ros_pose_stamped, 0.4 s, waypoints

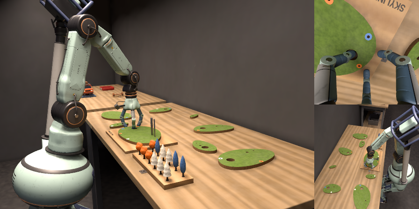R 282 107 17, 0 -1 -100, 20 98 -1, 60, tips 0 -39 147, 33 19 147, -32 19 146. Base. Camera -147 -1255 397, 38 91 -19, 92 -39 -4
pose: {position: {x: 0.2823, y: 0.1068, z: 0.0172}, orientation: {x: -0.101, y: -0.995, z: 0.004, w: 0.001}}
gripper: {position: 0.0604}
thumb: {thumb_x: 0.0000, thumb_y: -0.0389, thumb_z: 0.1468}
index: {index_x: 0.0333, index_y: 0.0191, index_z: 0.1467}
middle: {middle_x: -0.0324, middle_y: 0.0187, middle_z: 0.1462}
base: {forward: 0.0000, left: 0.0000, turn_left: 0.000}

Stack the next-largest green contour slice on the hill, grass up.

pose: {position: {x: 0.2841, y: 0.1073, z: 0.1174}, orientation: {x: -0.101, y: -0.995, z: -0.001, w: -0.001}}
gripper: {position: 0.0607}
thumb: {thumb_x: 0.0000, thumb_y: -0.0387, thumb_z: 0.1468}
index: {index_x: 0.0332, index_y: 0.0189, index_z: 0.1468}
middle: {middle_x: -0.0323, middle_y: 0.0190, middle_z: 0.1458}
